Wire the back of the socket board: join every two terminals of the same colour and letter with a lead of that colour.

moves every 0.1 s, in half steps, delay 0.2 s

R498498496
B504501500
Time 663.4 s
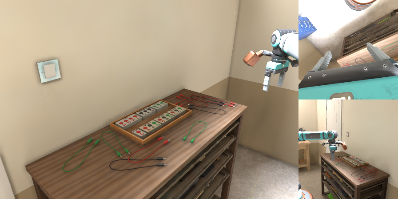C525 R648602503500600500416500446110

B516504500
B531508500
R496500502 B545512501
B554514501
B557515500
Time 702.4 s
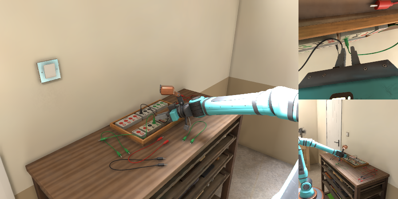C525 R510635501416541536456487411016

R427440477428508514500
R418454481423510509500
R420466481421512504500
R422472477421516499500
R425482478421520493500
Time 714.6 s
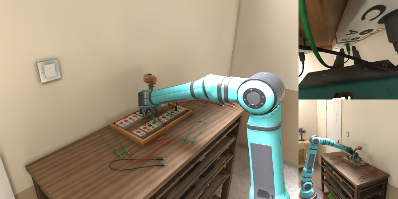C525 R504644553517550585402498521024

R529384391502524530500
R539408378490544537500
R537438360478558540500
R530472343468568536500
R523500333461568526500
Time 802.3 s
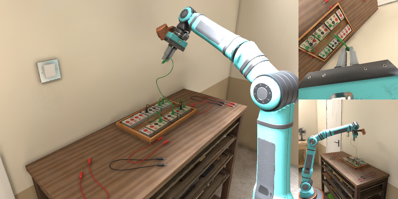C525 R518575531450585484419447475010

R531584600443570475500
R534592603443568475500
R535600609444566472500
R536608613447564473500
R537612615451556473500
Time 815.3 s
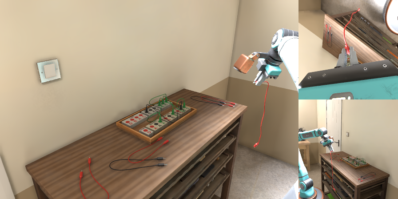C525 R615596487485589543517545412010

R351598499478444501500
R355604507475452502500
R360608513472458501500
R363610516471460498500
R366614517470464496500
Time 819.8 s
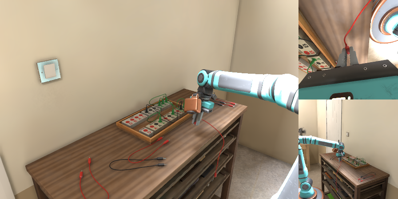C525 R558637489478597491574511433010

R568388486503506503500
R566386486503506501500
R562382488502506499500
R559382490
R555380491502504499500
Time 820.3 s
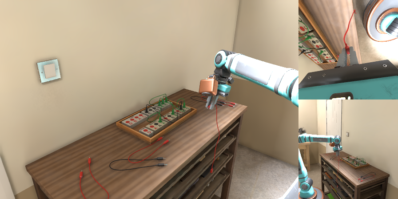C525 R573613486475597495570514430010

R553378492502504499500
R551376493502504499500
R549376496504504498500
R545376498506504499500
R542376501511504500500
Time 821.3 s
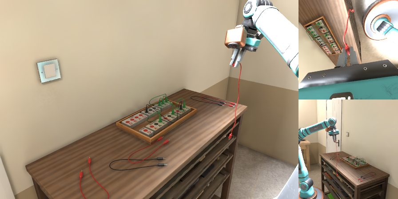C525 R592561486475597508565522427010

R521372534527506501500
R519378548526506500500
R515398574522506499500
R509420596517504499500
R503450617512502502500
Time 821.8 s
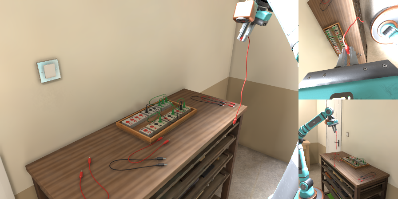C525 R596537492475594524562534430010

R497472628507500501500
R492494632503498501500
R489506631
R484516629500498500500
R481518626500496500500
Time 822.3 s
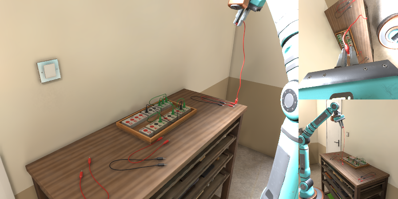C525 R596529517475592530562539431010

R474518625
R468518623503494501500
R465518615
R465518605504494500500
R468514586
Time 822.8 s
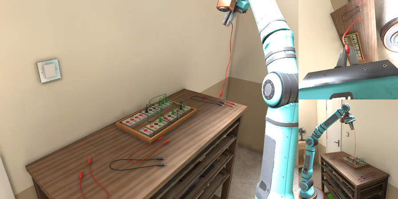C525 R591533545475592529563538433010

R472512567503496501500
R480510544
R488508527500498500500
R494504511
R497502503
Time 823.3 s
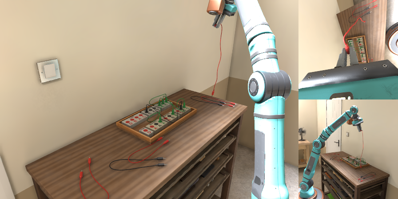C525 R585536561473592529565540435010

hold
hold
hold
hold
hold
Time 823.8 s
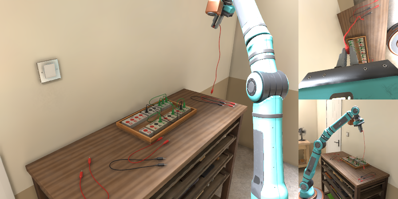C525 R585537562474592529565539435010

hold
R498496494
hold
hold
R499498494
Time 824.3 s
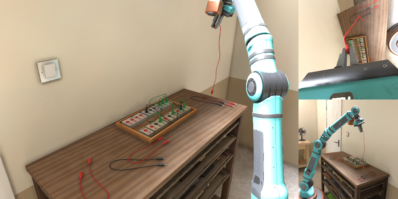C525 R585537562474592529565539435010

hold
hold
hold
hold
hold
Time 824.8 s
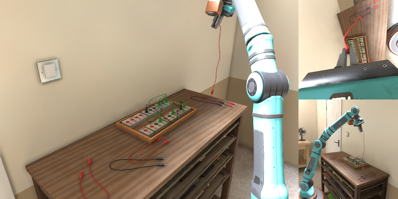C525 R585537562474592529565539435010

hold
hold
hold
hold
hold
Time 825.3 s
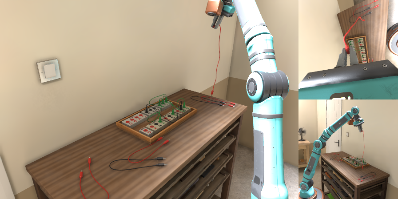C525 R585537562474592529565539435010

hold
hold
hold
hold
hold
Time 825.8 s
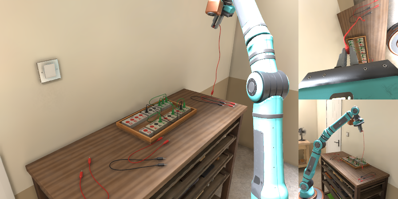C525 R585537562474592529565539435010

hold
R497498493
R496498486
R495500478498498501500
R492504471496498500500
R490510463494498501500
R486514454493498499500
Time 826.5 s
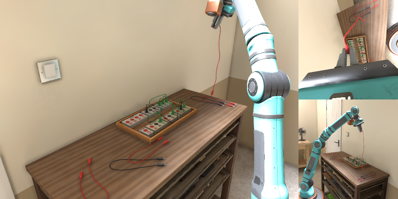C525 R584538560473592528566539435010

R487520445490496498500
R485526441488496498500
R485536441487496499500
R485542445487496499500
R486550452484496498500
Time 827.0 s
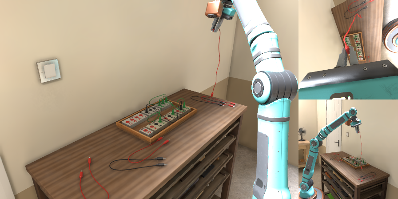C525 R582542550473594522567534434010

R486556458484498498500
R486562463484498498500
R486566463486498497500
R483572461487500499500
R479582457488500498500
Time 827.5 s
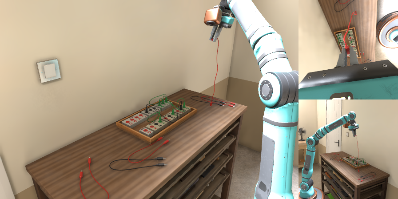C525 R579555541474596510569525432010

R471596449491502500500
R466610441494504501500
R459622431497506503500
R455632426502506504500
R453634422504506505500
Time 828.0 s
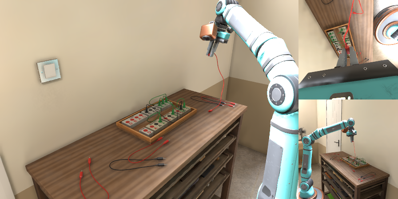C525 R573577531474597504568521430010

R450636421506504504500
R450634421
R450636419503502503500
R449634418500498500500
R451634417496496500500
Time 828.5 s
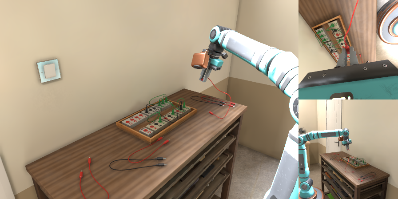C525 R562606514473596508565524428010

R450634415488490497500
R448636416482486495500
R449636418476482491500
R453632422474482490500
R463620435476484489500
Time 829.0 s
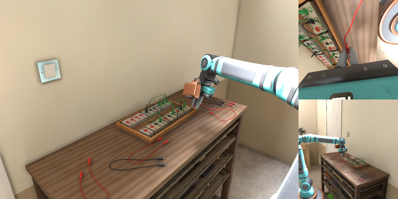C525 R552633499475597500570519431010

R471604449478488490500
R482576469483492492500
R490552482487496495500
R497526493
R500510496
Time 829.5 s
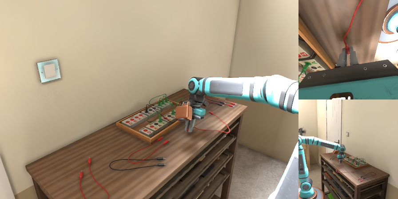C525 R545657487483597482577501436010

hold
hold
hold
hold
R502498499
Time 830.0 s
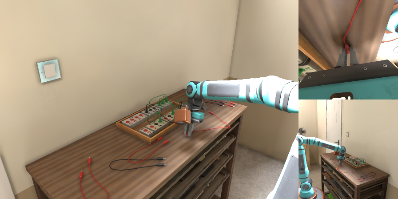C525 R545658487484597481577500436010

R503498501
hold
R501498502
hold
hold
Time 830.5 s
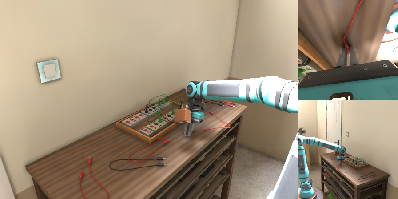C525 R545659487483597481577500436010

hold
hold
hold
hold
hold
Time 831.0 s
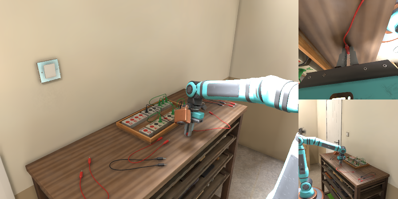C525 R545659487484597481577500436010

hold
hold
hold
hold
hold
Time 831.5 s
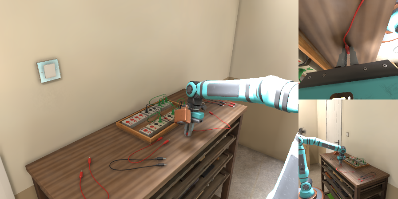C525 R545659487484597481577500436010

hold
hold
R502498499500500500514
hold
hold
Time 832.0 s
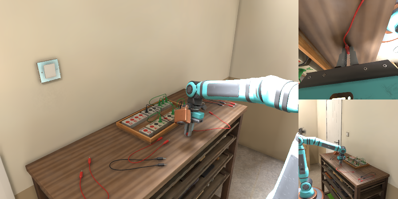C525 R545659487484597481577500436023

hold
R501490497498500501500
R501472497492500506500
R499450498481500517500
R499430498463500531500
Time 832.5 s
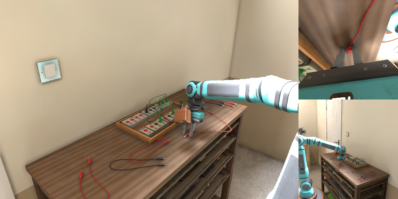C525 R545658487483597480577500436024

R500426500450500541500
R504440505447500543500
R508468508455500537500
R507496506469500524500
R504514500484500513500
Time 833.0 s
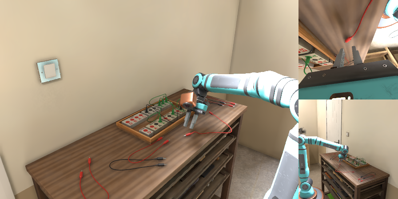C525 R545645488460578452577500436024

hold
hold
hold
hold
hold
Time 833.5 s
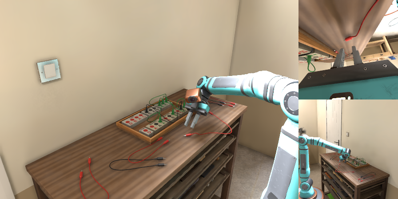C525 R546647488456572447577500436024

hold
hold
hold
hold
hold
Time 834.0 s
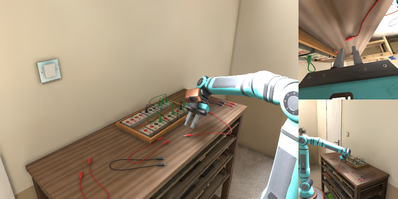C525 R546647488456572447577500436024

hold
hold
hold
hold
hold
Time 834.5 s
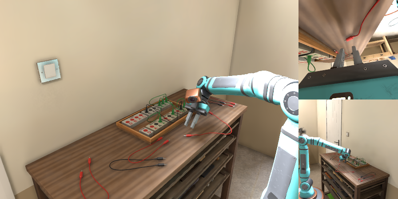C525 R546647488456572447577500436024

hold
hold
hold
hold
hold
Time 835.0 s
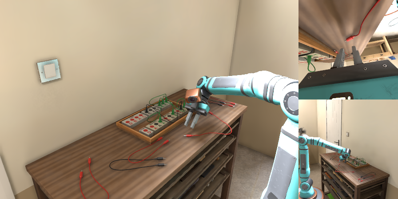C525 R546647488456572447577500436024

hold
hold
hold
hold
R501510497509504492500
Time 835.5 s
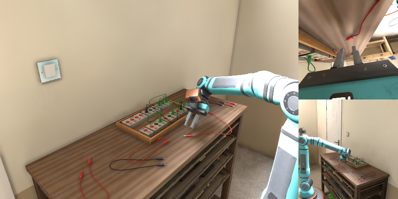C525 R546647488456572447577500436024

R502522495519508483500
R501534493528512475500
R502538490533514470500
R501534493528512475500
R502522495521508482500
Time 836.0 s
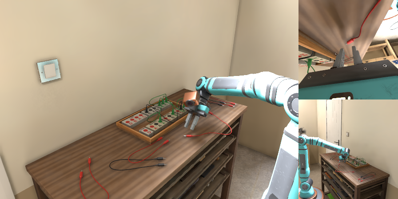C525 R546652488463583459573499432024

R501512497511504491500
hold
hold
hold
R502498499500500500476
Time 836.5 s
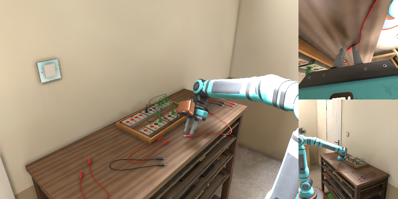C525 R546655487469590469571500429024

hold
hold
hold
R501494497503500501500
R499476498510496502500
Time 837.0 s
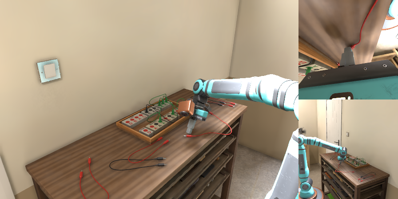C525 R546656487469590469571500429000

R499456503520492502500
R493436514538478503500
R487428525555462500500
R480430535566450497500
R474438540571442493500
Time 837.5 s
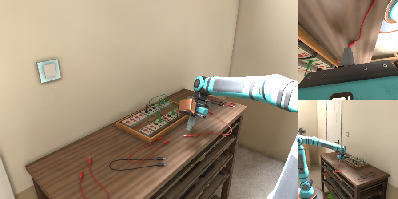C525 R545648489470593479576510435000

R472446541570440491500
R469450540569438488500
R468450536565438485500
R464450533565436483500
R462448532564436481500
